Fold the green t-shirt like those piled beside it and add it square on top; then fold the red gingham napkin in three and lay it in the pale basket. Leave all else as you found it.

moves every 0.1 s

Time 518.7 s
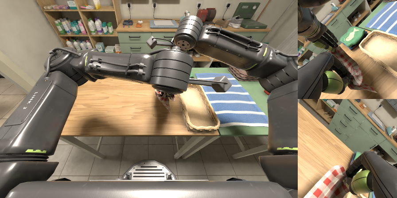C550 R524574362499600502488497599000t514545622i517558625m503557625r488552621l473554609e594542308 L524575321502600509477509403000t512450620i517440626m503445625r487448622l473447610e443542319 E500550

B499443499
B500442500
B500443500
B500447500
B500452499
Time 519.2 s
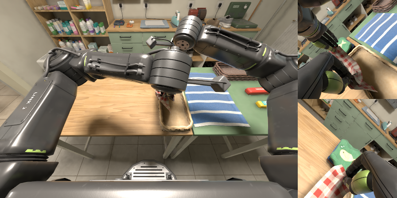C550 R524574362499600502488497599000t514545622i517558625m503557625r488552621l473554609e596542308 L524575321502600509477509403000t512450620i517440626m503445625r487448622l473447610e445542319 E500550

B500459500
L497499499 B499468500
B500478500
B500489500
hold
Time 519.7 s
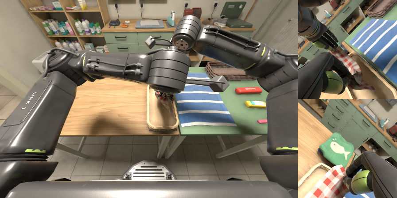C550 R523574362499600502488497599000t514545622i517558625m503557625r488552621l473554609e595542309 L523575321502600509477509403000t512450620i517440626m503445625r487448622l473447610e444542319 E500550

hold
hold
hold
hold
hold
